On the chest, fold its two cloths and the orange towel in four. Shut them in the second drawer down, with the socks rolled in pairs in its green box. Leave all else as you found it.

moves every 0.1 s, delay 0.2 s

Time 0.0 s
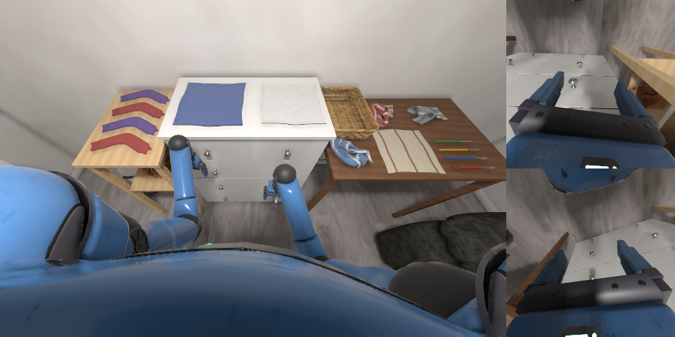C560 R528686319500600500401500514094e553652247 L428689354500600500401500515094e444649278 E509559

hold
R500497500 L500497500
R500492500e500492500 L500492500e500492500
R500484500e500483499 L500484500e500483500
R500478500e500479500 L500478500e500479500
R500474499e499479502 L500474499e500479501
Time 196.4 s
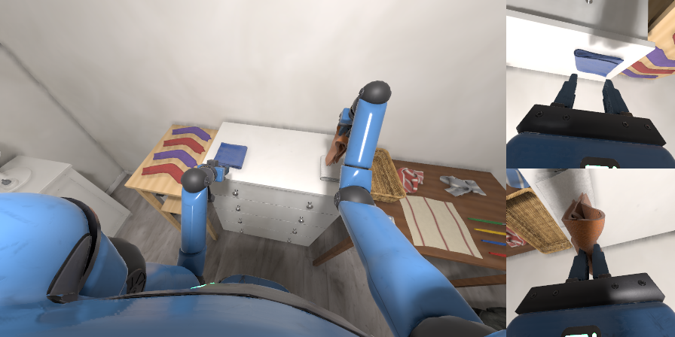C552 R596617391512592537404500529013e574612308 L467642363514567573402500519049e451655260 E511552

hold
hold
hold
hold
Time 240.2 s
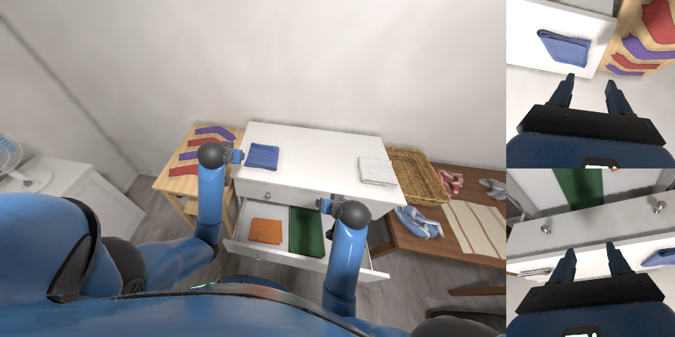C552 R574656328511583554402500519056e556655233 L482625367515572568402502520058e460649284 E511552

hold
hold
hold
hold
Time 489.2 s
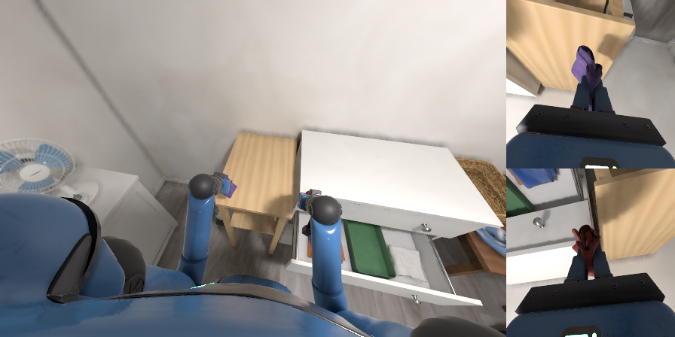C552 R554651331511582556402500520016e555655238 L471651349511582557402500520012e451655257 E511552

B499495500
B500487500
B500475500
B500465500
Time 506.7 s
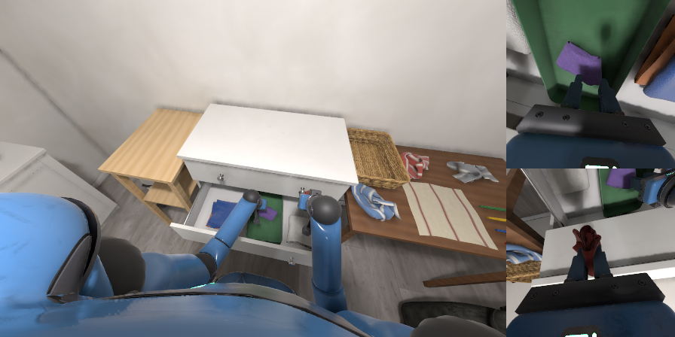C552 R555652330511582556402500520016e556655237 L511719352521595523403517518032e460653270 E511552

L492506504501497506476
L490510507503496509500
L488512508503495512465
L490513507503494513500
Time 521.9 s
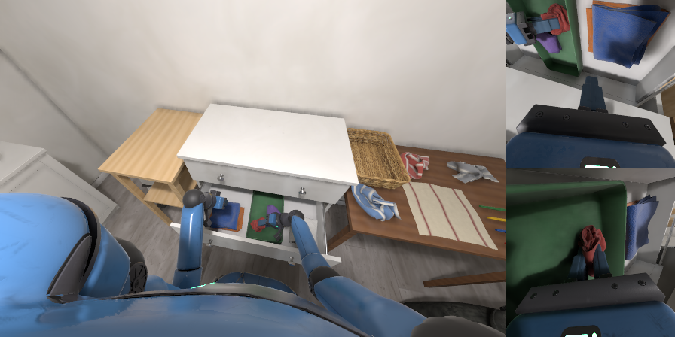C552 R510733335429570512431428508015e555651260 L468685344533586538407522530000e451654244 E511552

R503498499500501496500
R505498499499501495508
R508499499499500494500
R510500498499500493500
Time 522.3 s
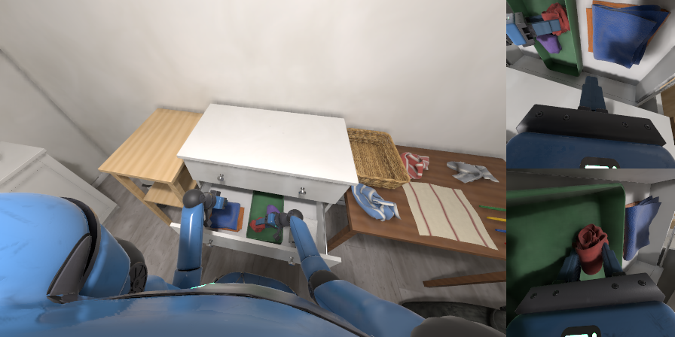C552 R510732335433573512427432508040e555652257 L468685344533586538407522530000e451654244 E511552

R511501497499500492500
R511501497499500491500
R512500498499501490500
R513500498498501489500
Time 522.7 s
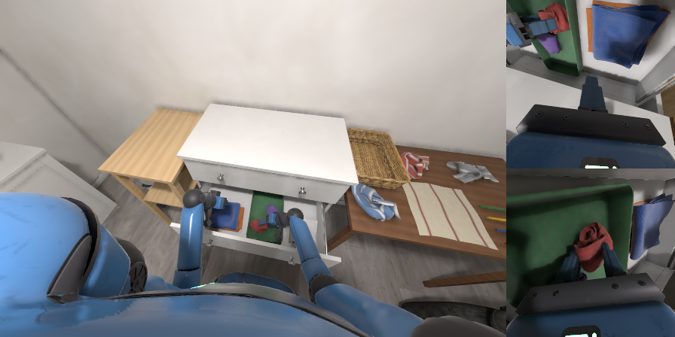C552 R514732334441580511420440509042e555652255 L468685344533586538407522530000e451654244 E511552

R512500497498500488500
R511498498498500487500
R510494498498501486500
R509490499498501486497
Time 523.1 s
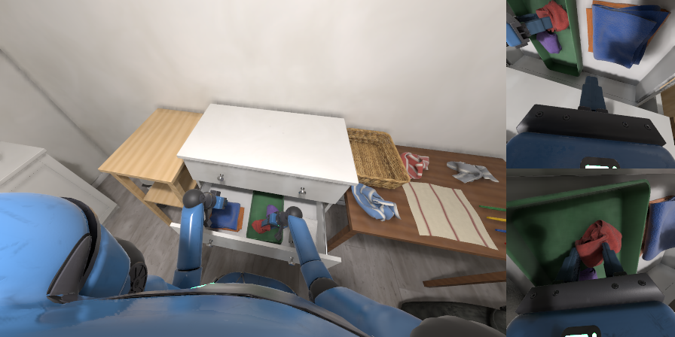C552 R520732333455589510412454511042e554653252 L468685344533586538407522530000e451654244 E511552

R507486499498500488500
R506482499498500489496
R506478498499501490500
R505477499499501491500
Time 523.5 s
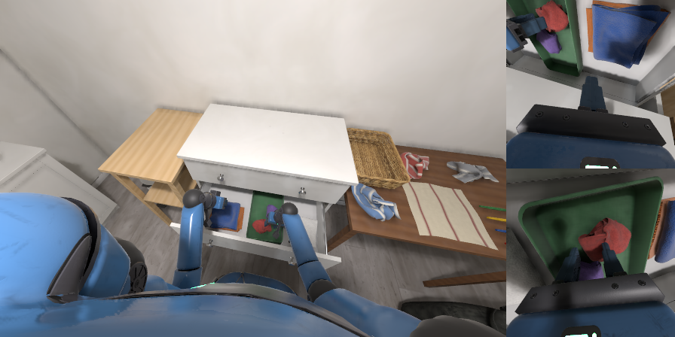C552 R524728332474596507404473512042e553653251 L468685344533586538407522530000e451654244 E511552

R503486499499500495500
R501495500
hold
R500500500
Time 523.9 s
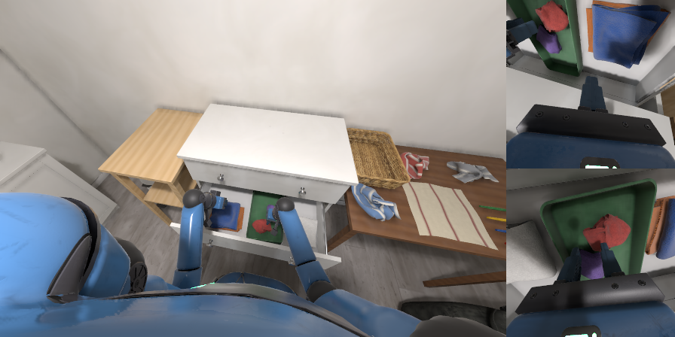C552 R526720332486599506402486514038e552653251 L468685344533586538407522530000e451654244 E511552

R501501499500500499462
R503502499499501498500
R506505498498503497500
R509509497498505495500
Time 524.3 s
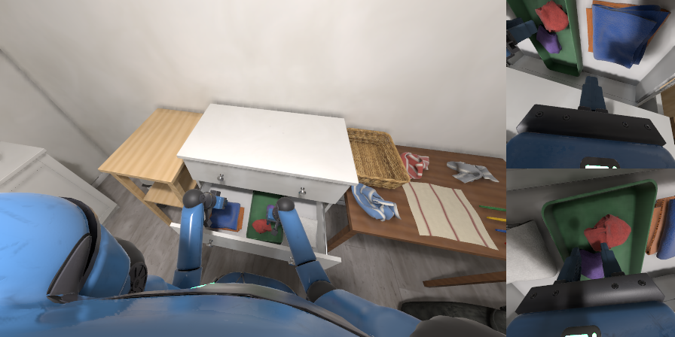C552 R526720332487599506402486514038e552653251 L468685344533586538407522530000e451654244 E511552

R511512497497507494500
R509513498497507493500
R506514498497507491500
R505515498496506491500
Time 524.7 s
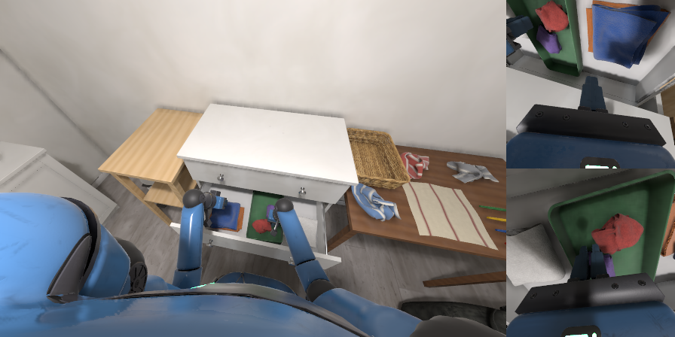C552 R530723331494600503402494521002e552653252 L468685344533586538407522530000e451654244 E511552

R504515499496506492500
R502516499498504494500
R500515500499502497500
R499512499
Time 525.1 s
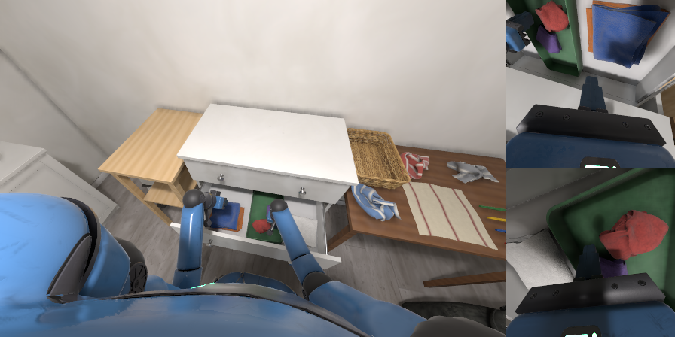C552 R532731330508600497405509531000e549651258 L468685344533586538407522530000e451654244 E511552

R498508500
R495504501500499500500
R492501502501497501500
R490500501501497501500
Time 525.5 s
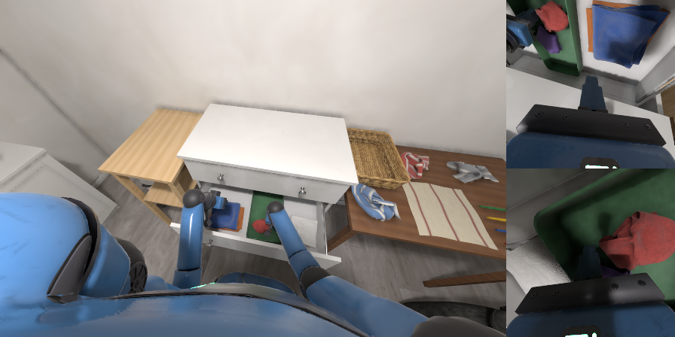C552 R532736330510599496406511532000e548650260 L468685344533586538407522530000e451654244 E511552

R490500501500497501500
R491499502500497501500
R490499503500497501500
R490500502500497502500
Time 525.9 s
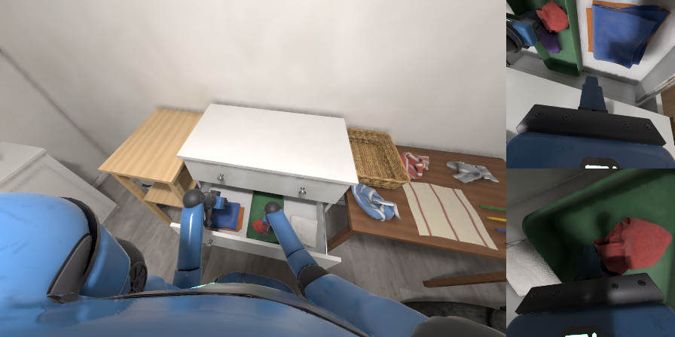C552 R528736330509600497405510528000e547650261 L468685344533586538407522530000e451654244 E511552

R490500502501497502500
R491500501501497501500
R491500501500497501500
R490500502500497501500
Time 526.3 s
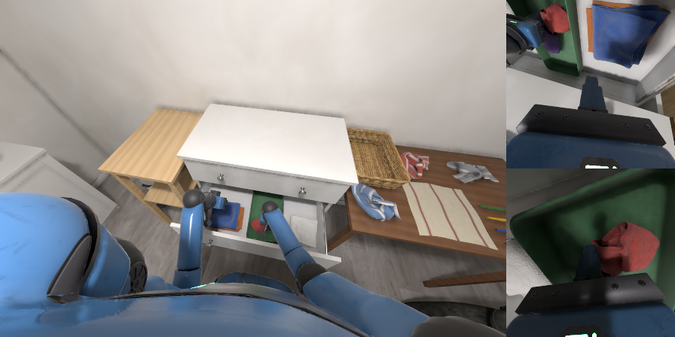C552 R523736331507600498403507524000e545649262 L468685344533586538407522530000e451654244 E511552

R490500502500497501500
hold
hold
R500500500
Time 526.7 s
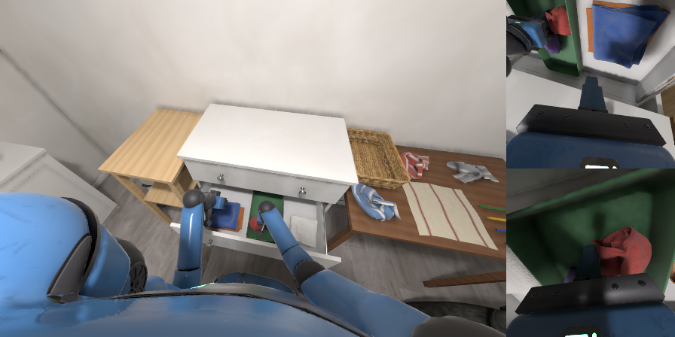C552 R519736332506600498402506519000e544648264 L468685344533586538407522530000e451654244 E511552

hold
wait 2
R498499501501500501500
R495499501501500502500
R494499501501500503500
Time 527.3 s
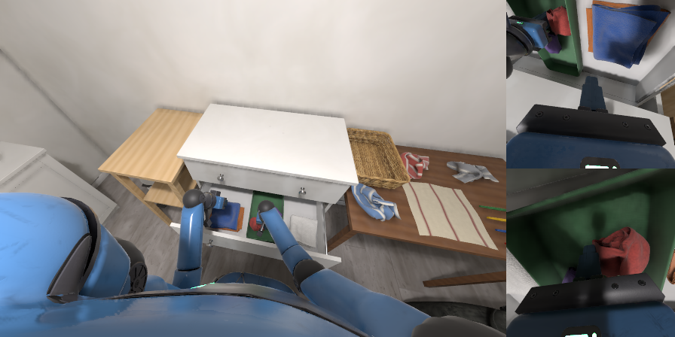C552 R519736332505600499402506519000e544648264 L468685344533586538407522530000e451654244 E511552

R495498502501500503500
R497499501
hold
hold
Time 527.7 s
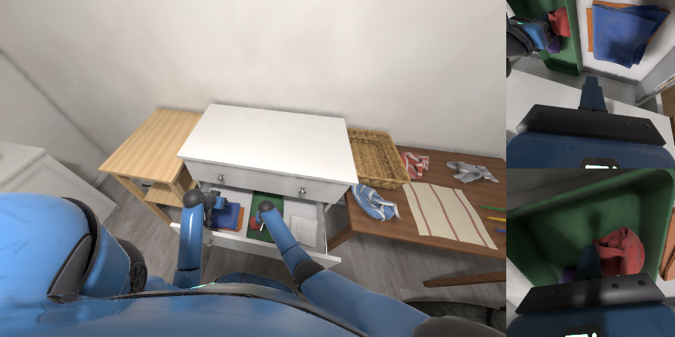C552 R517736333502600500402502519000e544649264 L468685344533586538407522530000e451654244 E511552

hold
R504498499500500502500
R508497498500500503500
R512495498501500504500
R513492498502500504500
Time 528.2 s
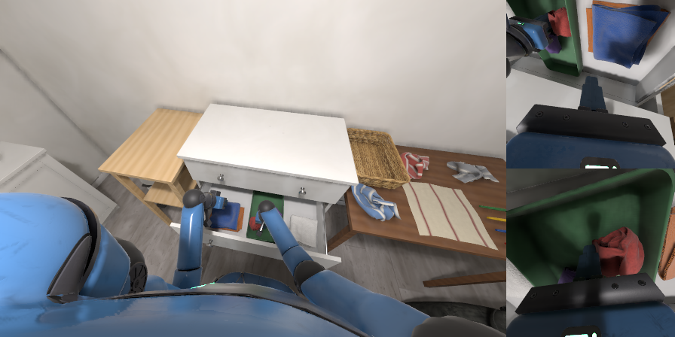C552 R517736333500600500402500519000e544649263 L468685344533586538407522530000e451654244 E511552

R514488498503500504500
R513486498503500503500
R512485499503500502500
R510484501503500502500
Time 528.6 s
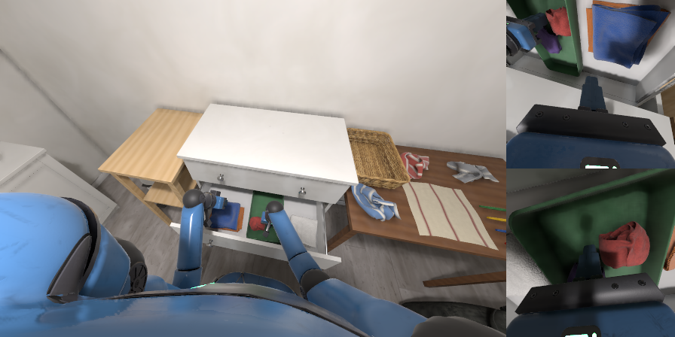C552 R523732332494600503402494519000e549651257 L468685344533586538407522530000e451654244 E511552

R510484502504500502500
R511485501505500501500
R510484501505500501500
R509483502505500501500
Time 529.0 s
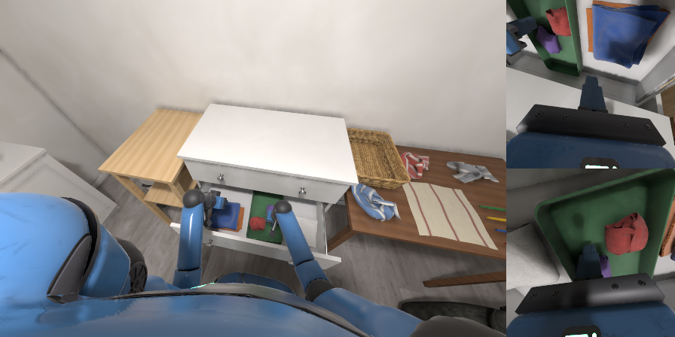C552 R528725332491599508402489519000e552653251 L468685344533586538407522530000e451654244 E511552

R509483503505500501500
R509484502504500501500
R509483503504499501500
R508483503504499501500
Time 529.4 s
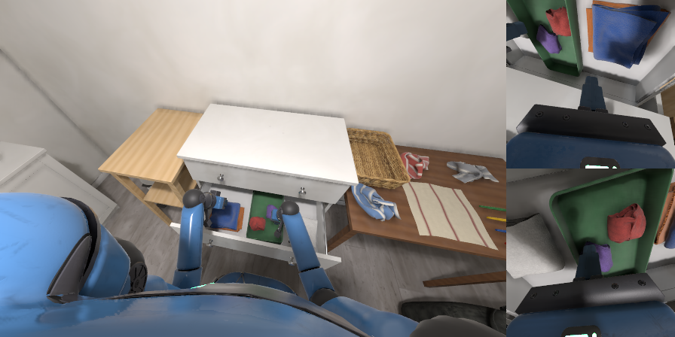C552 R532718333489598516403486518000e554654245 L468685344533586538407522530000e451654244 E511552

R506486503504500501500
R504490502503500501500
R502494501
hold
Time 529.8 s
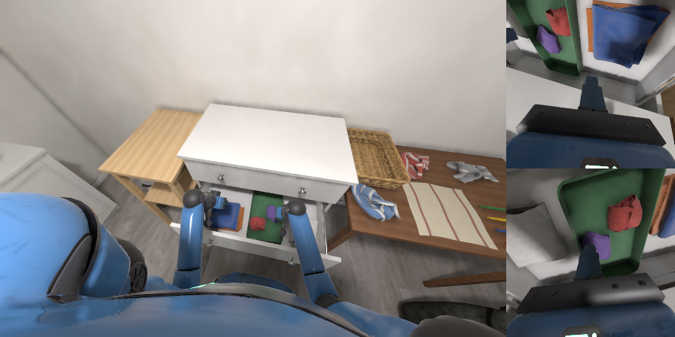C552 R535710334487597522403483516000e555654242 L468685344533586538407522530000e451654244 E511552

hold
hold
R502495499502500499510 L498499493
R505488498503501498511 L496498485500499502500
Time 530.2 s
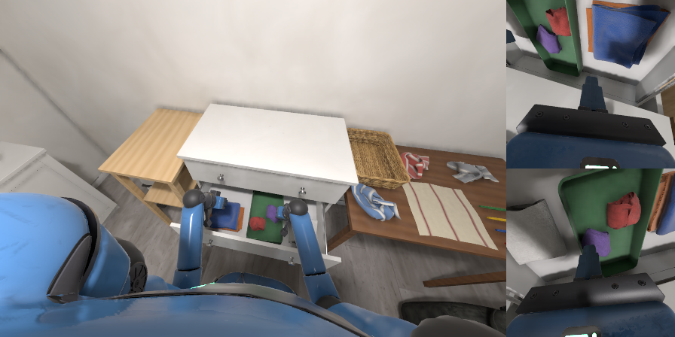C552 R536709335487596523403483515000e555654242 L468685344533586538407522530000e451654244 E511552

R509482496504501497500 L495497477500498504500
R512478496505501497512 L495497471501497505500
R513476495506501496500 L494499469501497505500
R513477495506500496511 L494500469500498506500
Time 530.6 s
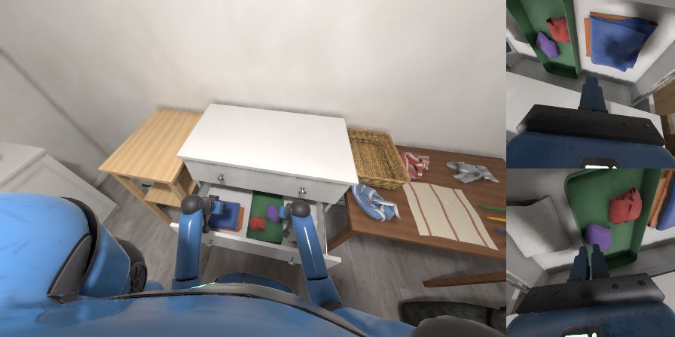C552 R540702333490595529402485516018e556655237 L466684335528588540405517527000e451653234 E511552

R513478494506501496500 L494501468500498506500
R514479494506501496512 L494502467499498505500
R514480493506501496500 L494503466499498504500
R514481493506502496512 L494505466499498504500
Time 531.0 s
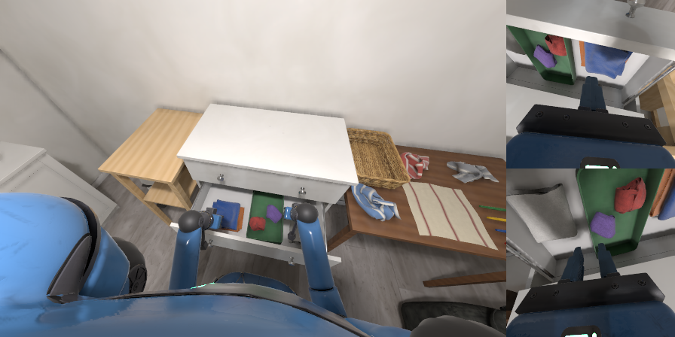C552 R545693331496593537402489516036e556655233 L463685322520589540404510525000e450649222 E511552

R514481492505502496500 L495507469499498505500
R515481491505501495520 L495510473500498505500
R518480490506501495500 L496516478500498503500
R520479488507502496522 L497521484500499502500
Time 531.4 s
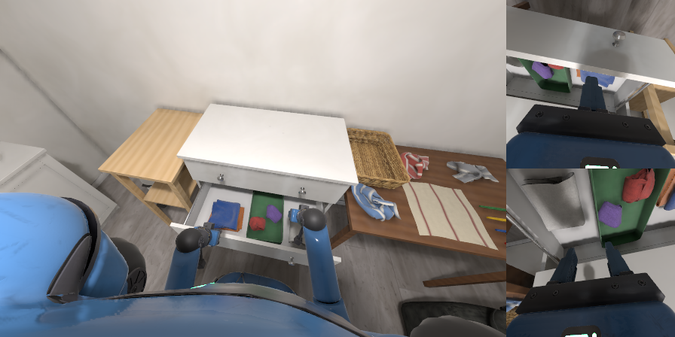C552 R551684328502589545402494517060e557655226 L461687308512591540402504522000e447642207 E511552

R519480487507502496500 L498526491500499502500
R518482488506501496507 L499529496
R514487492504501497500 L500525500
R510492494502501498500 L500517503
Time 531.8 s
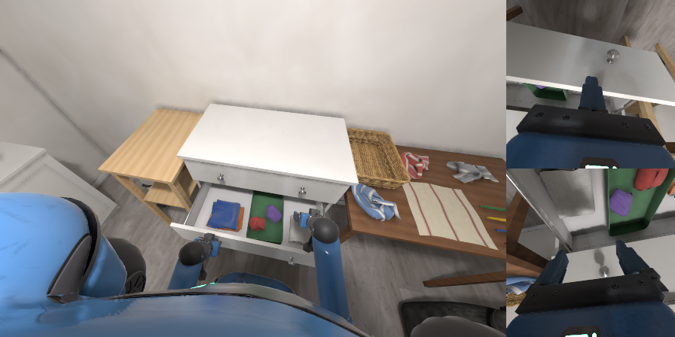C552 R560674322509583555402499519094e557653215 L460699302508591540402500520000e441637200 E511552

R505496497 L500508503
L500502501
hold
hold
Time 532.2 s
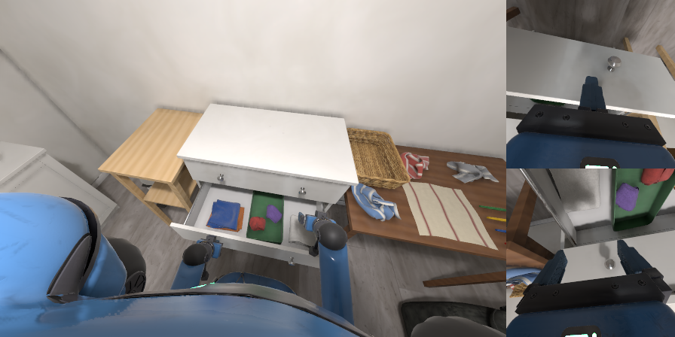C552 R563672320511582556402500519094e556653212 L460704303508591540402500520000e442638201 E511552

L501500502
L502499505
L502499506
L502500505
L501500505
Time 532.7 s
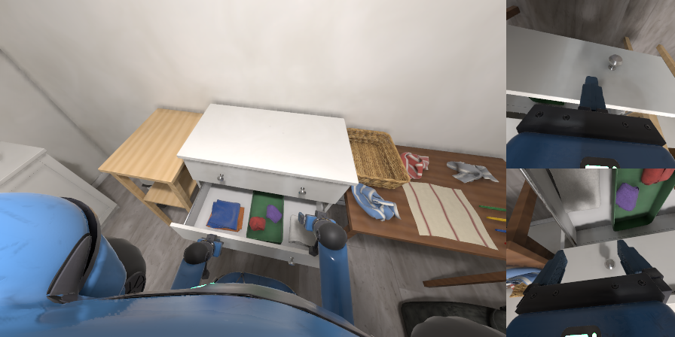C552 R563672320511582556402500519094e556653213 L460704304508591540402500520000e442638202 E511552

L501500506
L502500507
L502500509
L502500511501500500500
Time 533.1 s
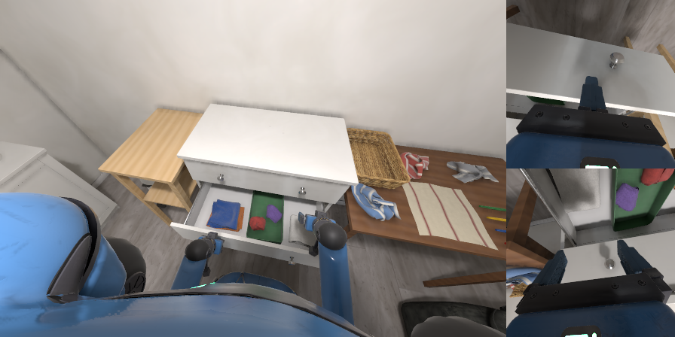C552 R563672320511582556402500519094e556653213 L461704306508591540402500520000e442640205 E511552

L503500513502500500500
L503500515503500500500
L504500517503500499500
L504500519503500499500
